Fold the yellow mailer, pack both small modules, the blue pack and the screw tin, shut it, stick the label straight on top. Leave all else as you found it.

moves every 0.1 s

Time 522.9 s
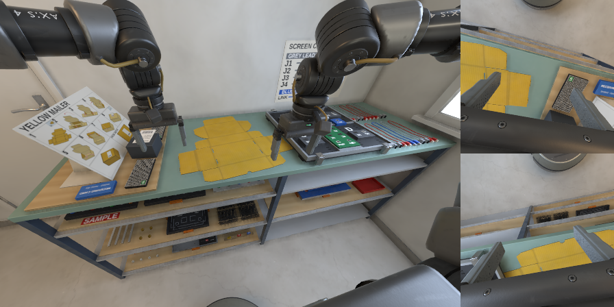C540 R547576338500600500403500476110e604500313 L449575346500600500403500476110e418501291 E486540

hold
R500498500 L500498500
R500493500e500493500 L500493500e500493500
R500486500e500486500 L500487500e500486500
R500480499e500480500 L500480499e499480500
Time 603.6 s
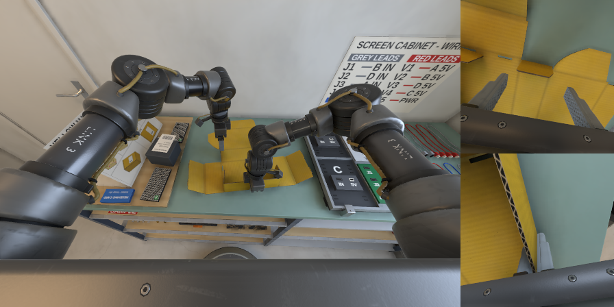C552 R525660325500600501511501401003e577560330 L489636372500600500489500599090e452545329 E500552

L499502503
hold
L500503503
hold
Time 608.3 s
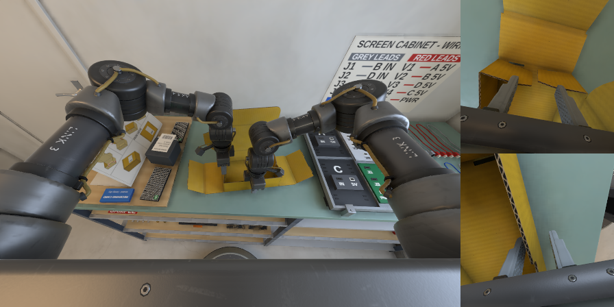C552 R525655324500600500511500401038e577557330 L493643342500600501489499599059e439548330 E500552

R501448503500499500500
R508442505500494500500
R517448508500488500495 L499511501
R531467514501479501500
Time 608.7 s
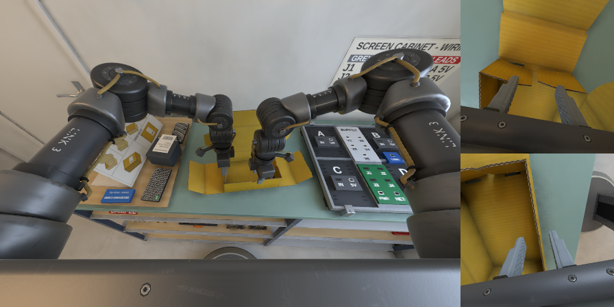C552 R529635326499600501522501402033e583542329 L493644342500600501489499599059e440549331 E500552

R541487519501472502489
R548499521501467503500
R548501523502466503495e550495480
R548501522502466502500
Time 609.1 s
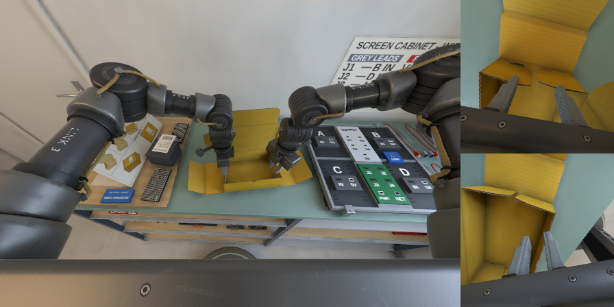C552 R547633334495600502561505421022e602537323 L493643342500600501489499599058e439548330 E500552

R549502522502466502494
R551505522502466502500 L499510501
R553510522502466503494
R556515522502466503500
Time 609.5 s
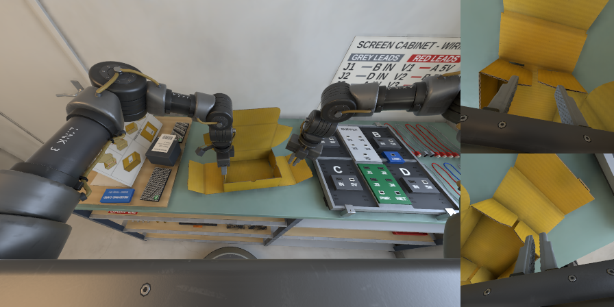C552 R565634341491600501587509452009e619538314 L493643342500600501489499599059e439548330 E500552

R558518522502466502497e528506480
R558519522502466502500
R555520522502468502495e516514488
R542529517502475502500
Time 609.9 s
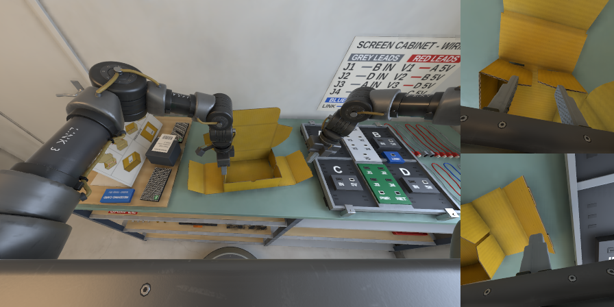C552 R588641349487599499599513495000e628541307 L493643342500600501489499599059e439548330 E500552

R526537512502483501500
R509536506501491500500
R499529503
R496517501
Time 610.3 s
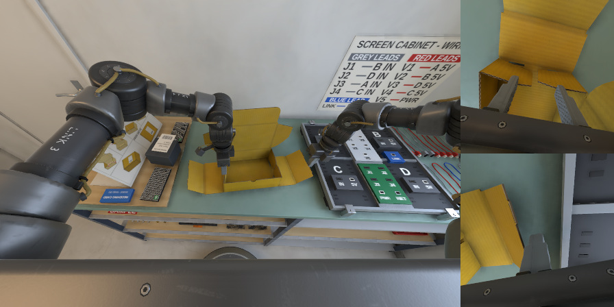C552 R594654351486599498598514511000e628549308 L493643342500600501489499599059e439548330 E500552

R498507501
hold
R500501502
hold
R493497503500500501500
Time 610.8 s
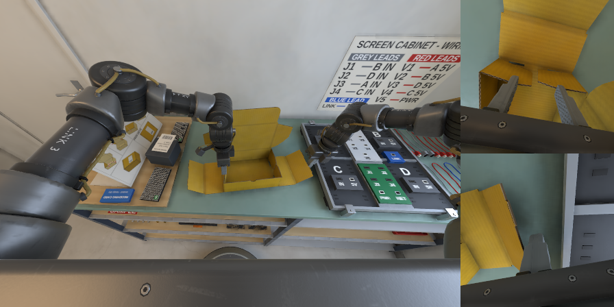C552 R594655351486599498598514511000e627551308 L493643342500600501489499599059e439548330 E500552

R480489504499500503500
R470481503499499505500
R467478501499499507500
R470479499500500506500
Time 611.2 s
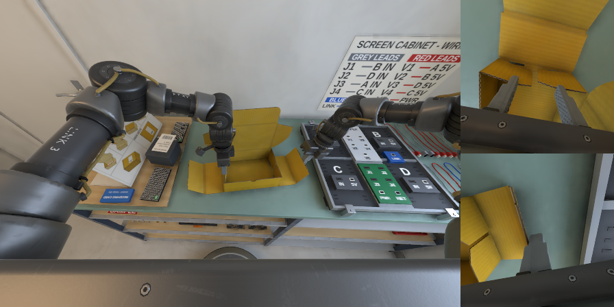C552 R583647351479598498597521512000e627548309 L493643342500600501489499599059e439548330 E500552

R473480499502500505500
R475481500504500503514 L498510501
R477483500506500501500
R475485499507500499530
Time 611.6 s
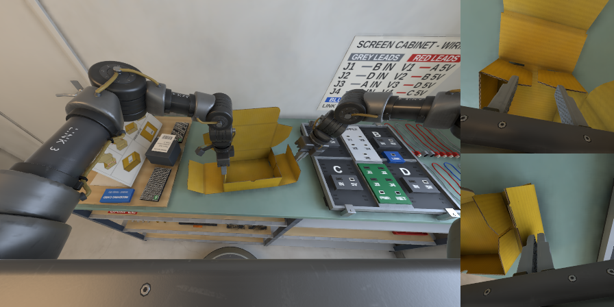C552 R574640351477597504597523513010e627545308 L493643342500600501489499599059e439548330 E500552

R471486499508500496500 L499510501
R468489498508501494529e482487513
R467494498507501493500
R469499498506501493518
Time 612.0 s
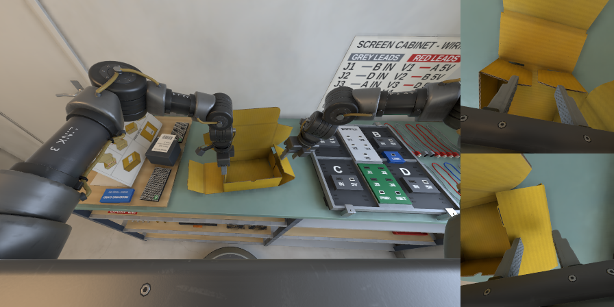C552 R563636349483598514598515514046e622541312 L493643342500600501489499599059e439548330 E500552

R471505498505501492500
R474509498504502492515
R478512499502502492500
R481514500501501494492
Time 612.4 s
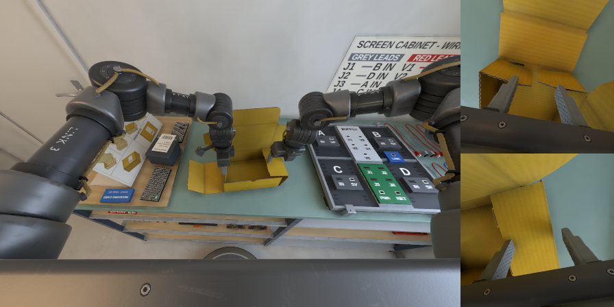C552 R552639348495598520599502512075e608541320 L493643342500600501489499599059e439548330 E500552

R482518500
R487522500500500498482
R493524500
R500523501500500500486
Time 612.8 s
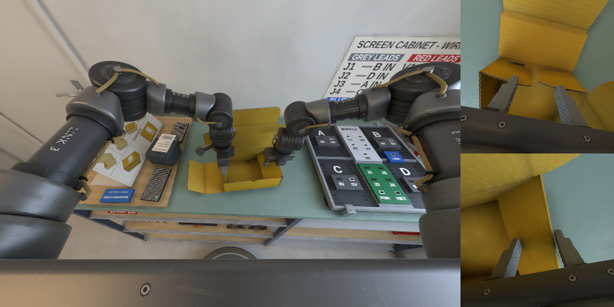C552 R547645347498598521599500512053e600546325 L493643342500600501489499599059e439548330 E500552

R505522502
R505520502499500501484
R508517503499500500500 L498510501
R506514503500499500484
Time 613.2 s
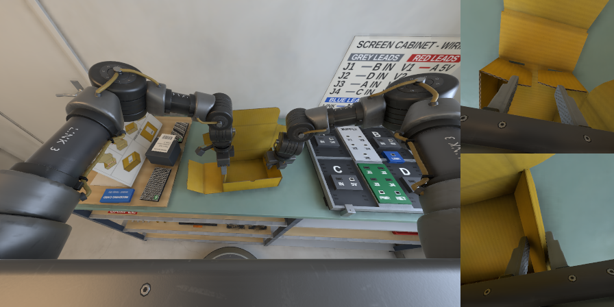C552 R550652348498598521599500511022e602551324 L493643342500600501489499599059e439548331 E500552

R507514503e504506499
R505513503503499501500e507506498 L498511501
R504516505510500502500
R504515505512500502493
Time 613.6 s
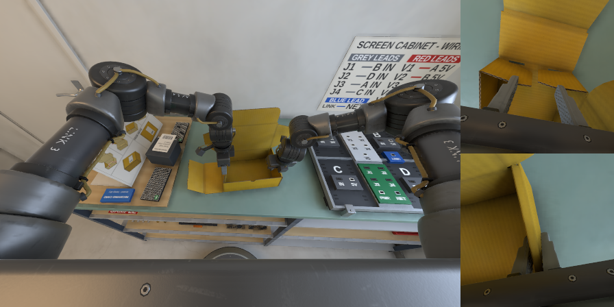C552 R552656349496595530599500511010e605554323 L493643342501600501489499599059e440548331 E500552

R504510504508500501486 L499511501
hold
hold
R502508502
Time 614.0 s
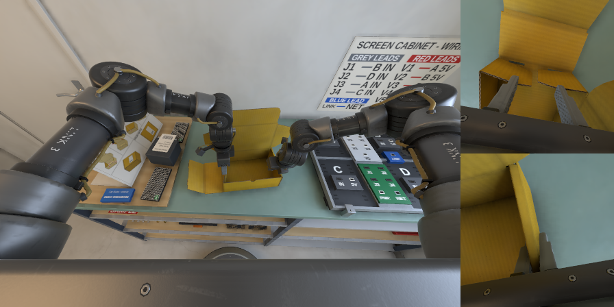C552 R552656349496594533599500511008e606555323 L494643343501600501489499599059e440548331 E500552

hold
hold
R502510502501500500509
R502512502
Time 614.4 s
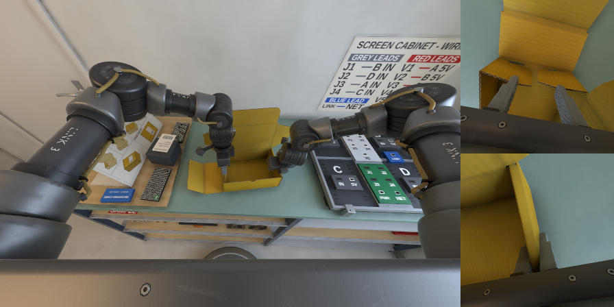C552 R552657349496594534599500511009e606555323 L493643343500600501489499599059e440548331 E500552

R502515502
R502514502499500500509
R502513502
R502514503
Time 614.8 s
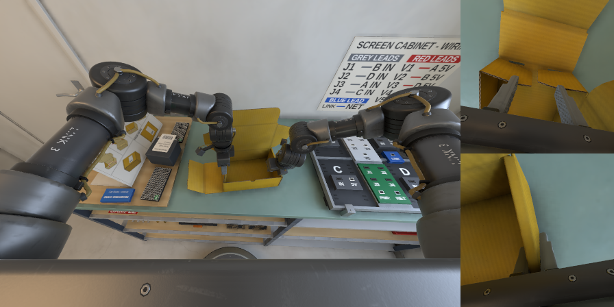C552 R552659349496595532599500511009e606557323 L493643343500600501489499599059e440548331 E500552

R502514504
R502515504 L499511501
R501515504503499500509
R501516505
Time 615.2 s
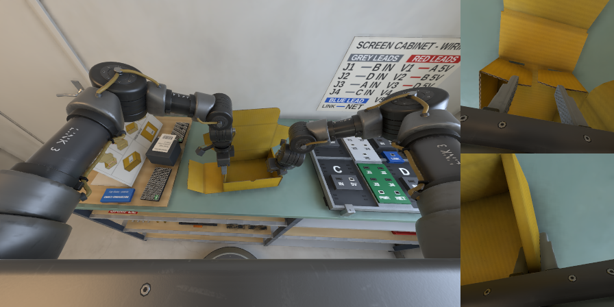C552 R552660349497595530599500511010e605558323 L493643343501600501489499599059e440549331 E500552

R501516505
R502517505
hold
L499512501
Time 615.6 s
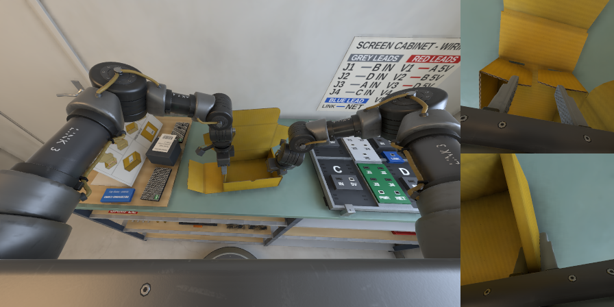C552 R553660348497596529599500511010e605558324 L494643343501600501489499599059e440549331 E500552

hold
hold
R501517506 L494492500499505501497
L488475500499511500489
L480476500501520499500
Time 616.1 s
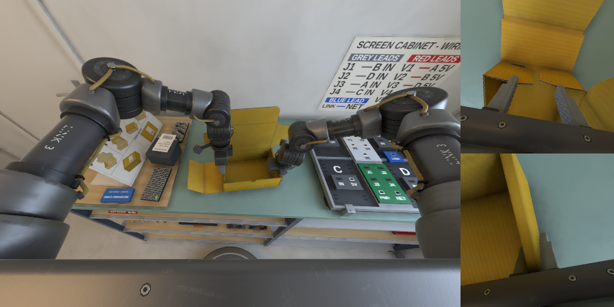C552 R552660348497596529599500511010e605557323 L491639342501600501495499600060e437545331 E500552

R502517506 L474492500501528499480e469484498
L470505499502532499500e468490497
L469508500502533498491
L469509499502533498500
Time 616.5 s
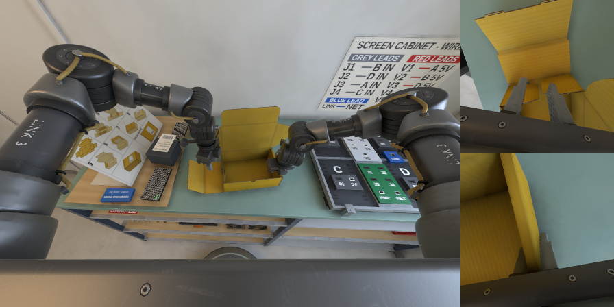C552 R553660348497596529599500511010e605558323 L480637340504600504535495593031e424540330 E500552

L469509499502533498491
L469509498502533498500
L469508498502533498492
L468508498502533498500
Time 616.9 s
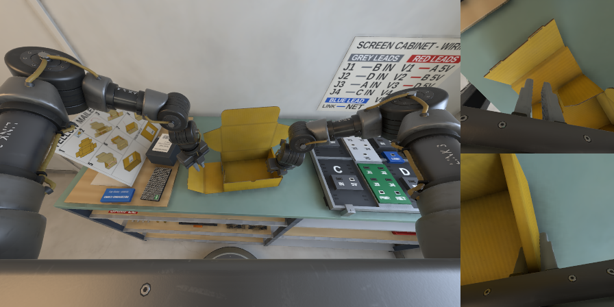C552 R553660348497596529599500511010e605558323 L469639339508600504568491572015e410541327 E500552

L469508499502533498494e466498488
L469509498502533498500
L471512498502532498495
L477522499501527499500
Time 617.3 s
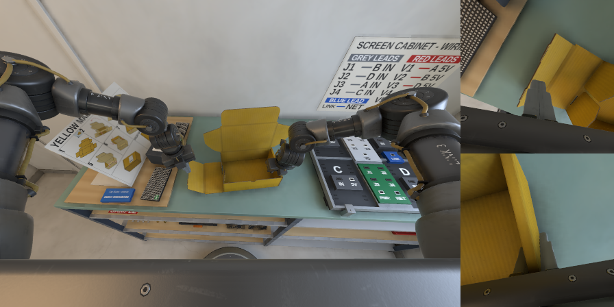C552 R553660348497596529599500511010e605558323 L454643336513599503595487530000e396541322 E500552

L486532501501520499500
L496533502500511500500
L502528503500504500500e499527501
L504516504e499520500
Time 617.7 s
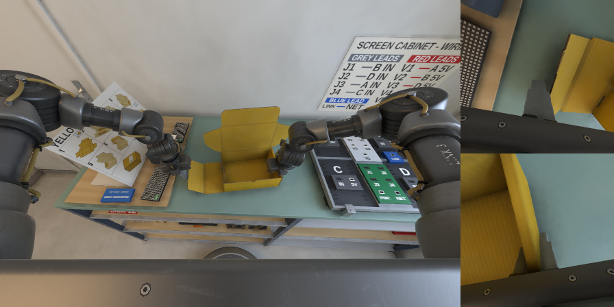C552 R553660348497596529599500511010e605558323 L451653336514599501598486511000e394550321 E500552

L502508503
hold
hold
hold
hold
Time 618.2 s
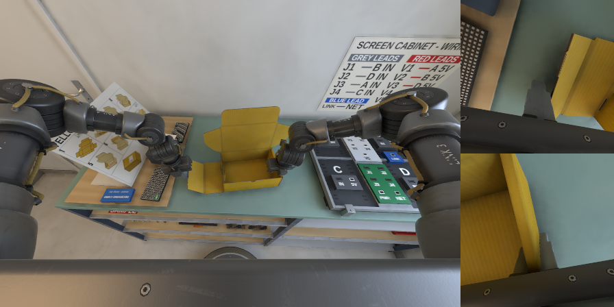C552 R553660348497596529599500511010e605558323 L451656336514599502598486512000e393552321 E500552

L503502504
hold
hold
hold
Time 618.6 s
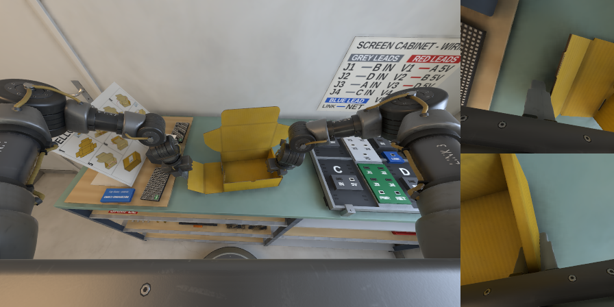C552 R553660348497596529599500511010e605558323 L452656336514599502598486512000e394552321 E500552

L513492505500500498500
L524483506500500496500
L532477507500500495500
L533477507500500494500
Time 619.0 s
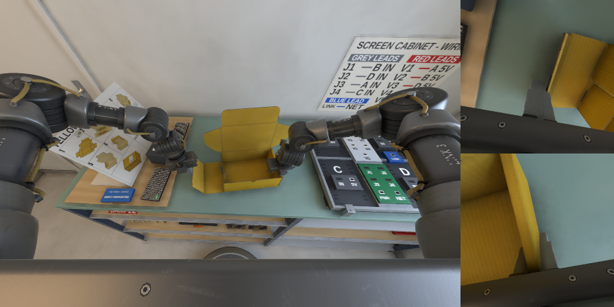C552 R553660348497596529599500511010e605558323 L460649337519598502597481512000e396550322 E500552

L531479507502500495500
L527481507504500497514
L524483506506500500500
L524485507507500502530
